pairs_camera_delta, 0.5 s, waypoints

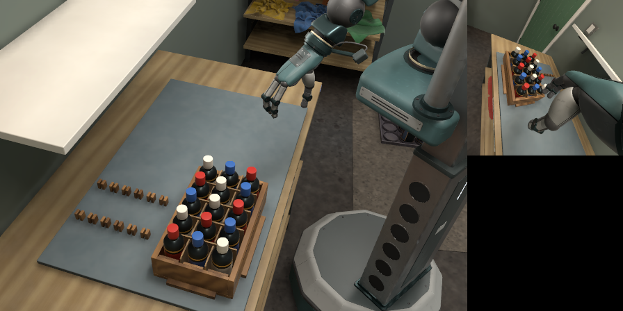R 125 -109 1026, -4 73 69, -90 27 -35, 65, tips 15 7 125, 21 87 126, 4 87 126. Base. Camera 1690, 4 -73 -69

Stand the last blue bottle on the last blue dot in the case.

position x=+13 y=-11 z=-2 rotation rx=+0.2 ry=+0.3 rz=-0.3 grip=-1 thumb thumb_x=+0 thumb_y=+0 thumb_z=+0 index index_x=+0 index_y=+0 index_z=+0 middle middle_x=+0 middle_y=+0 middle_z=+0 | base forward=+0 left=+0 turn_left=+0.0
